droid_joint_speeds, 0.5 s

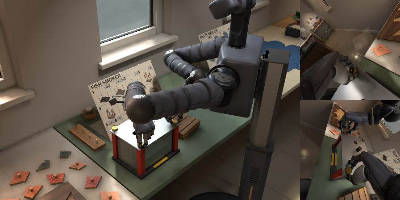R joints 70 1 -95 133 34 -99 87, 263 109 183, 0 1 -100, 79 61 1, 17, tips 11 31 124, 24 63 125, 6 63 125, -10 42 56, -22 41 51. L joints 100 54 -116 123 96 -108 -164, 350 309 183, 0 0 -100, 62 -78 0, 16, tips 20 -31 124, 24 -64 126, 6 -60 125, -10 -43 56, -22 -42 51. Torso joints 765. Base. Camera -74 1307 1062, 30 -79 -53, -94 -35 -1

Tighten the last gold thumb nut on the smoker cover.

[-0.03, -0.06, 0.00, -0.01, -0.02, -0.14, 0.14, 0.98, 0.005, -0.003, 0.001, 0.000, 0.000, 0.000, 0.000, 0.000, 0.000, 0.001, 0.003, -0.001, 0.000, 0.000, 0.000, 0.08, -0.03, -0.09, 0.06, -0.05, 0.03, -0.09, 0.98, -0.003, 0.002, 0.000, 0.000, 0.000, 0.000, 0.000, 0.000, 0.000, 0.000, 0.000, 0.000, 0.000, 0.000, 0.000, 0.000, 0.000, 0.000, 0.000]
